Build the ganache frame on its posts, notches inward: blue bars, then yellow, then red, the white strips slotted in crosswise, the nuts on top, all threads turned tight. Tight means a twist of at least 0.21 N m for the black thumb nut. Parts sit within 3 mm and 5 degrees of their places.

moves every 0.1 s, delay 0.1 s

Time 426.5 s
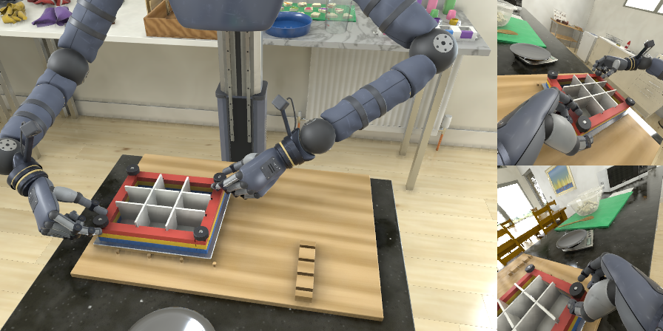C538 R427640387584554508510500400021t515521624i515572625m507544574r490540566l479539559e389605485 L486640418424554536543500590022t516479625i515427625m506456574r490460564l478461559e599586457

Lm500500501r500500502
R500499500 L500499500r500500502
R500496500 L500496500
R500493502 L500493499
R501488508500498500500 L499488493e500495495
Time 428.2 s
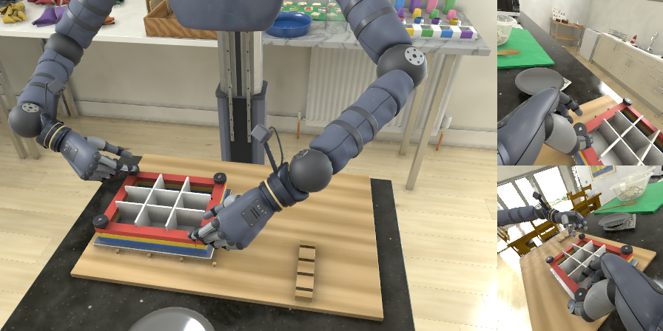C538 R434634426577554535541500409021t515521624i515572625m507544574r490540566l479539559e378604509 L479634378430562536546500589022t516479625i515427625m506457574r490460566l478461559e578587439

R500500500
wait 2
R500502500 L500502500
R500504500 L500504500
R500508500 L501507500
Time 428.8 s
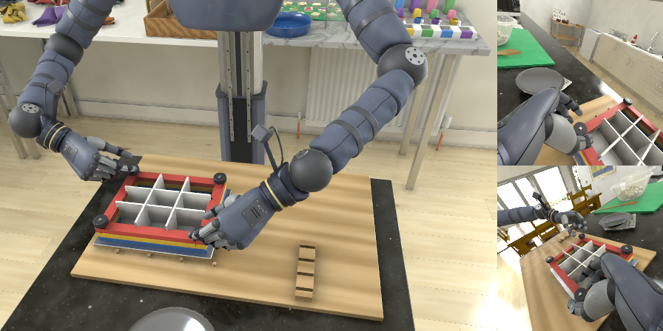C538 R434635426577554535541500409021t515521624i515572625m507544574r490540566l479539559e379604509 L479634378430562536545500589022t516479625i515427625m506457574r490460566l478461559e577588439

R500511500 L501511499
R501511500 L501512499
R501508500 L500509500
R500505500 L500504500
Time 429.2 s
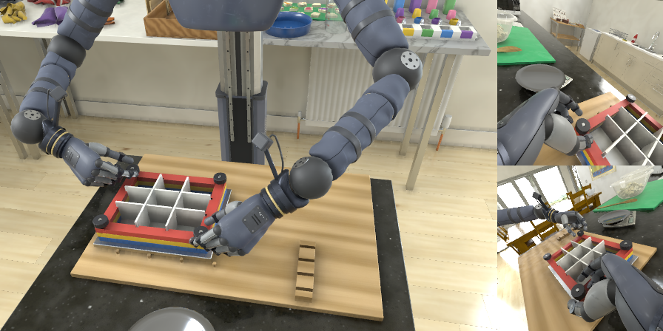C538 R434639426577554535541500409021t515521624i515572625m507544574r490540566l479539559e380605509 L480639378430562536545500589022t516479625i515427625m506457574r490460566l478461559e575590440

L500501500
hold
hold
Rt500505500i500496500 L501500500t499493499i500505500
hold
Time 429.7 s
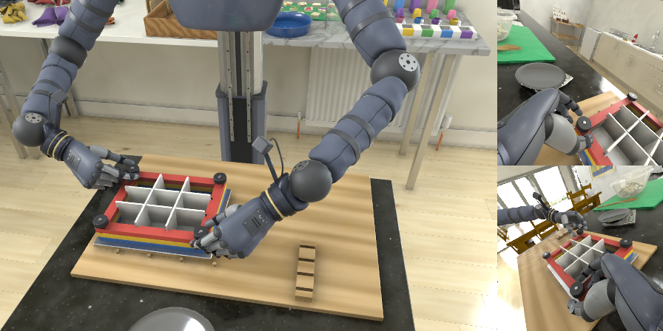C538 R434640426577554535541500409020t515522624i515572625m507544574r490540566l479539559e380606509 L480639378430562536545500589020t515478625i515428625m506457574r490460566l478461559e575591440

R501499500500501500500 Li500505500
Rt499504500i500496500 L500500500500501500500t500496500i500505500
R500500500500501500500t500504500 Lt500497500i500505500
Rt500499500i500496500 L500500499500501500500t500501500i500501500
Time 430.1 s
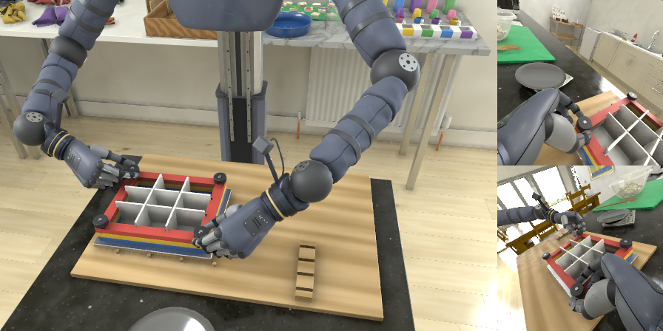C538 R435639426577554534540500408013t515527625i515567625m507544574r490540566l479539559e380606509 L480639378430562536546500589013t515473624i515433626m506457574r490460566l478461559e575591440

R500500500500501500500i500496500 Lt501487496i502514496m500500499r500500499l501500499
R500500500500502500500t500508498i501494499 L500500500500502500500t503472489i505528488m500500497r500500497l501500497
R500500501500505500500t502524493i503480493m500500497r500500498l500501498 L500500500500506500500t504461482i506536481
R499500502500509500500t504537485i506468485r500500497l500500497 L499499499499509500500t503467485i503533484m500500497r500500497
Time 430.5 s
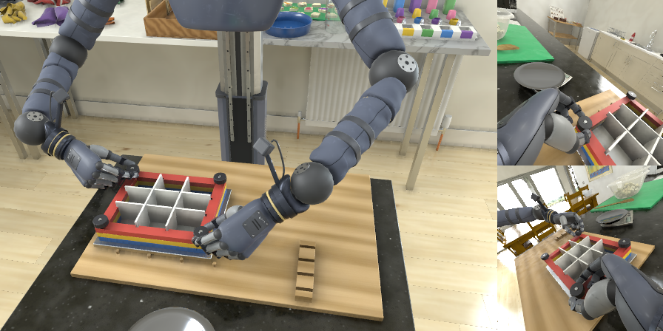C538 R435640426578554531537500407012t515527624i515564625m507544574r490540566l479539559e380606511 L480640378432562539550499587010t517471624i522435625m506457572r490460564l479461557e573591440

R499499502500511500500t505540482i507465482m500500497 L498498499499511500500t502464483i500535482m500500497r500500497l501499498
R499499502500511500500i507465482m500500497r500500497l501500498 L499499499500511500500t503463483m500500497l501499498
R499500501500511500500i507464481m500500497r500500497l501501498 L500499499500511500500t503466484i504532485m500500497r500500497l500499498
R499500501500510500500m500500497l501501498 L500499499500510500500t503473489i504524490m500500497r500500497l500500498
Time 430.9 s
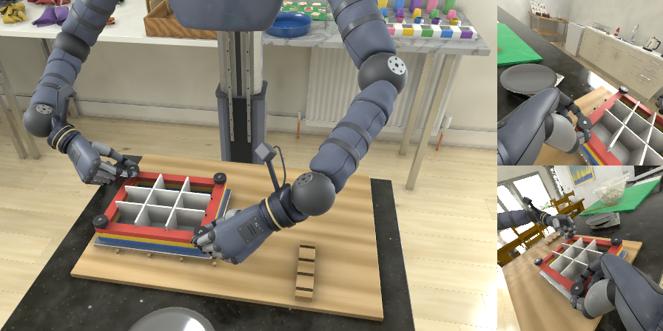C538 R434639426582554518522500402009t513529624i516565625m507544569r490540562l479539556e380605519 L480639378439562549563500578010t516471624i516436625m506456568r490460561l479460555e567591436

Rm500500497r500500497l500500498 L500499500500506500500t501481494i502516495m500500497l500500498
R500500500499503500500 Lt501477492i502521493m500500497r500499497l500499498
Rt508537483i506464482m500500497r500501497l500500498 Lt503474490i503525490m500500497l500499498
L499500501t504471488i505529488m500499498
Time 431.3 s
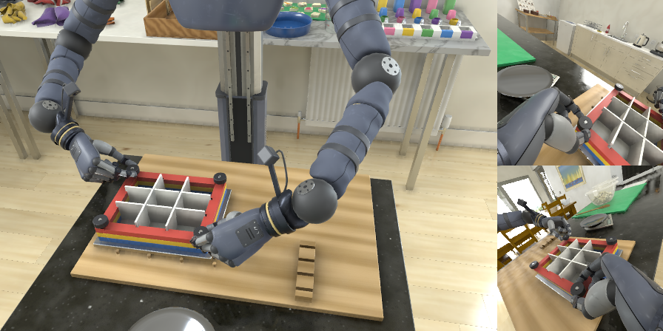C538 R435639427583554514517500401009t513530624i516565625m507544566r491540559l479540553e380605521 L480639378441562552566500575009t515470624i517435625m506456565r490459557l479459552e564590435

R500500499t506529489i504471488 Lt503476492i503524491
Rt502510497i501490497m500500501r500499501l500500501 L498500502500501500500t501492498i500508498m500500501
Rt500499500i499500500 L499500501t500501500i501499500r500500501l500500501
Rt499498500i499502500 Lt500503500i499498500
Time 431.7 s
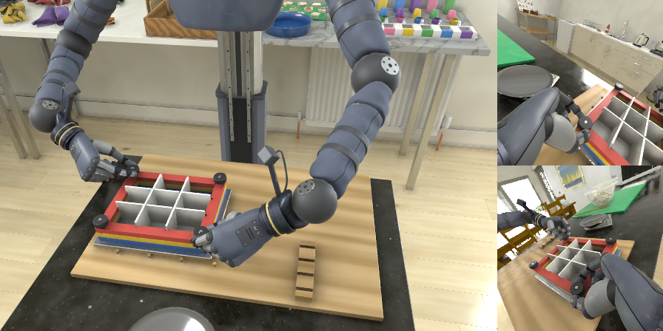C538 R434639426583554514516500401011t513529624i517566626m507544566r491540559l479540553e380605521 L480639377442562552567500574011t515471624i516434625m506456564r490459557l478459551e564590435

Rt499497500i499503500m500500501 Lt500503500i499497500
Rt500497500i500504500 Lt500503500i500497500
Rt501495500i499504499m500500504r500500503l500500502 Lt500503500
Rt502496500i499502499m500500505 Li500499500m500500501
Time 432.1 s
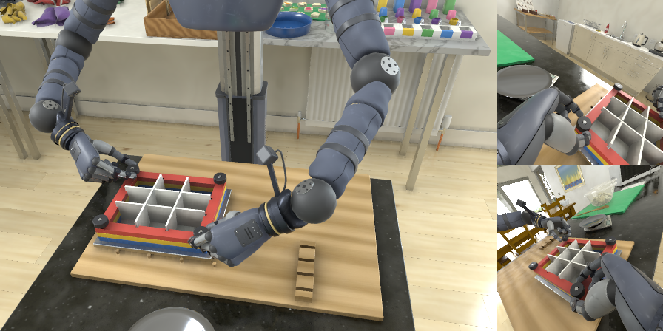C538 R434639426583554513516500401017t513524624i516570626m507544567r491540560l479540554e380605522 L480639378442562552567500574016t515475624i516430625m506456565r490459558l478459552e564590435

Rt502498501i499500500m499500506 Lt501502500m500501505r500501504l500500502
R500500500500499500500r500500502l500500502 L500500500500499500500m500500506l501503503
R500500500500497500500r500500502 L501501500500497500500m500500506l501502504
R500500499500492500500m500500502l500500502 L501501501500492500500m500500505r500500502l500501502e515500506
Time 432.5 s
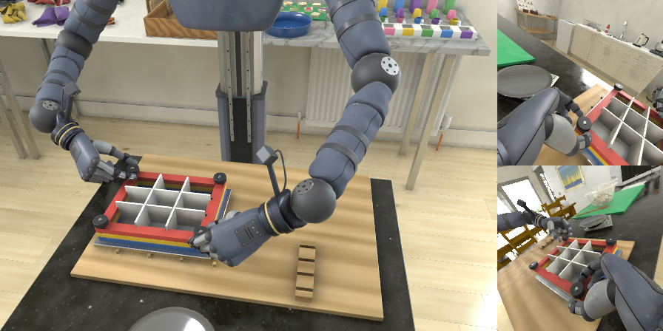C538 R434639426583554515518500402020t515522625i515571626m506544573r491540563l478540557e380605521 L480639378441562551566500575018t515476624i516430625m506457570r490460562l479461555e565590436

R501500498500487500500r499500502l500500502 L502501501500487500500t500501501i500499500m500500502r500500502l500500502
R501500497500484500500 L502500502500484500500m500500502r500500502l500500502
R501500498500484500500r500500502 L502500502500484500500r500500502
R501499499500490500500l501500501 L501500502500490500500t499500500r500500502l500500502
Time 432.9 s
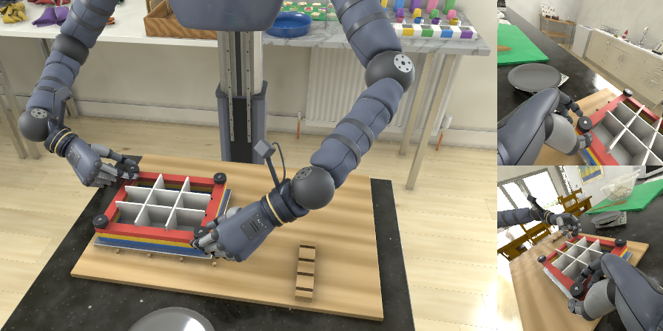C538 R435639426578554532538500408019t515522625i515571626m506544574r490540565l478540558e380606511 L480640378432562538548500588019t516477625i516429625m507457573r491460564l479461558e574590440

Rr500501501
hold
Rl500499501 L500500500500500500500r500500501
Rt501506500i500495500 L500500500t500496500i500503500
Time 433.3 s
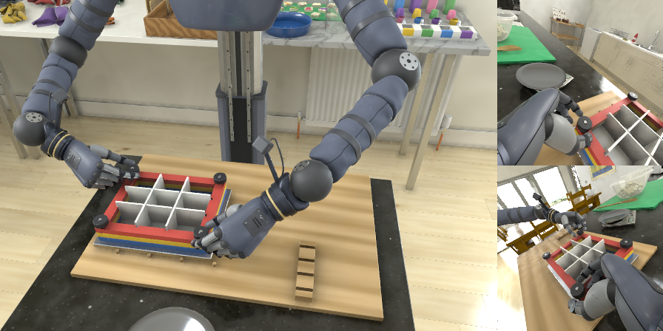C538 R435639426577554534541500409019t515522625i515571626m506544574r490540566l479539559e380606509 L480639378430562536546500589019t515477624i516429625m507457574r491460565l478461559e576590440

R499501500 L500500500t500495500i500504500
Rt500506500i500494500 L499499501t500495500
Rt500506500i500494500 Lt499495500i499504500
Rt501514496i502485496m500500499r500500499l500501499 L499499500500501500500t500498500i500504500
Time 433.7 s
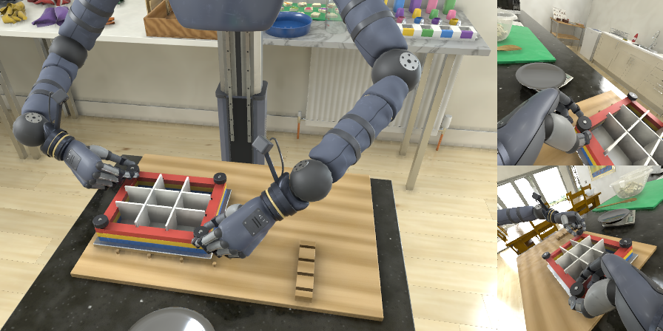C538 R434640426577554534541500409012t515527625i515567626m506544574r490540566l479539560e380606509 L480639378430562536545500589013t515472625i515432625m507457574r491460566l478461559e576590440

R500500500500501500500t503529489i505472488m500500497r500500497l501500497 Lt500499500i500501500
Rt504539480i507461479 L500500500500501500500t502485496i502514496m500500499r500499499l501500499
R500500501500501500500t504538481m500500497r500500497l501500497 L500500500500501500500t503470488i504528489m500500497r500500497l501499498
R499499500500502500500t504538482m500500497r500500497l501500497 L500500500500502500500t505461481i507537482l501500497
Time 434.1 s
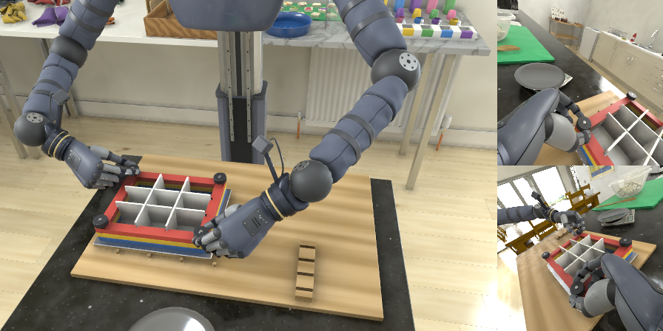C538 R435640427577554534540500408008t515531624i519564626m506544571r490540563l479539557e380606510 L480639378431562537547500588010t515470624i515434625m507457573r491460565l479461558e575590440

R497500499500506500500m500500497 L500500499500505500500m500500497r500500497
R496501499500509500500t507537482i505463480m500500497r500500497l500500498 L499500498500509500500t505463482i508538481m500500497r500500497l500500498
R496501500500512500500t508537482m500500497r500500497l500500498 L499500497500511500500m500500497l500500498
R496501500500513500500 L498500498500511500500m500500497r499500497l500499498
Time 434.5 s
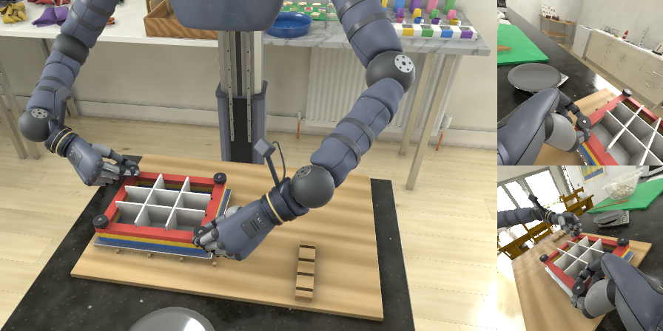C538 R435639427580554526530500405008t512531624i517564625m506544567r490540560l479539554e380606515 L480639378435562544556500583009t516470624i515434625m507457569r491460561l479461555e570591438

R495501499499512500500t510537482m500500497r500501498l500501498 L498499498500511500500
R493500499499511501500 L498499499500510500500t502462481m500500497r500500497l500499498
Rt505535483i506466482m500500497r500501498
R492500498500504500500 L499499500501503499500m500500497r500499498l500499498
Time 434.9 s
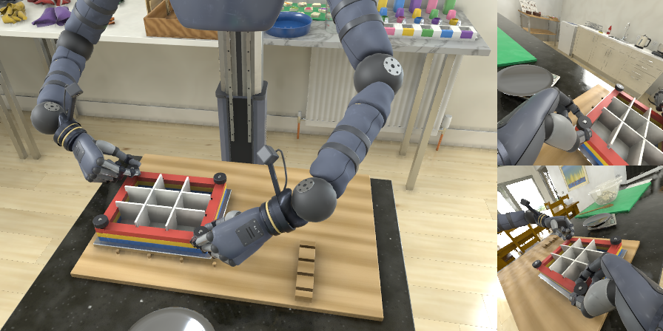C538 R436640427583554515518500402005t517532623i517562625m506544564r490541558l479540552e380606521 L480640378441562551566501575009t518470624i515435625m507457565r490460558l479460553e565590436

Rm500501498r499501499l500501499
hold
R491500498500501501500t503527489i504473488 L499499501500501500500t500470487i505529488m500499499r500499499
Rt501510497i501491497m500500501r501500500 L498499501t500489497i501510497m500499500r500500499
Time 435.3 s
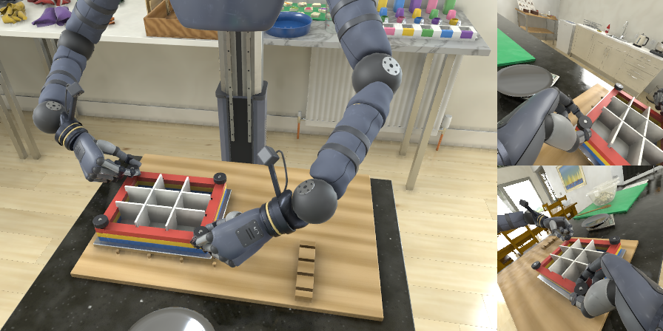C538 R437640427583553514517500401006t517532623i517561625m506545562r490542557l478541551e381606522 L480639377441562552567500575008t515468624i515434625m507456564r490459557l478459552e564590435

Rt500499500i500501500m500499501l500499501 Lt503503501i499500500m500500501r500501500
Rt500498500i499502500 Lt503504501i499499500r500501501
Rt499498500i499502500 Lt503505500i500498500
Rt499498499i500502499 Lt502505500i500497500
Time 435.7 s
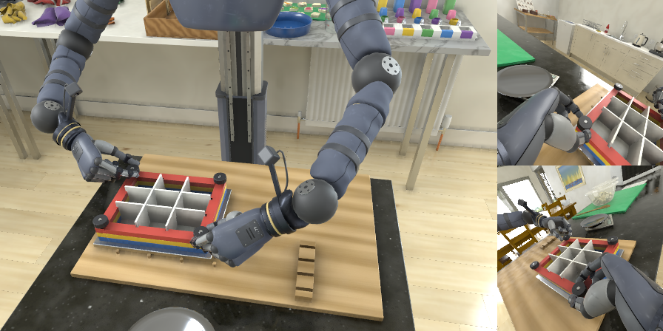C538 R435640426583554514516500401012t517528624i516567625m506544563r491541557l478540552e380605522 L480639378442562552567500574014t517473625i515432625m507456564r490460558l478459552e564590435

Rt498493500i499506500m500499505r500498503l500500502 Lt500509500i500493500m500500504r500500503l500501504
Rt498492500i499508500m500500506r499499506l501500503 Lt498506500i500495500m500500506r500500504l500501503
Rt498494500m500500506l501499503 Lt498503500i500499500m500500506r500501504
Rt499498500i499501500m500500506r500499503l501498503 L501500500m499500506r500499504l501502503
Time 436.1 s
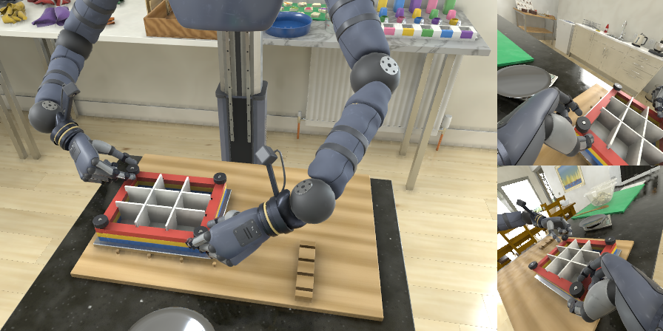C538 R434640426583554514516500401023t515520624i515574625m506543569r490540562l479540555e380605522 L479639378442562553567500574023t516480625i515427625m507457570r490460561l478460555e564590435

Rt500501500i500498500m500500505r500500502l501498503 Lt499499500r500499504l501502503
Rr500500502
Rr500501503 Ll500500502
Rr500500502l500501501 L500500500r500500501
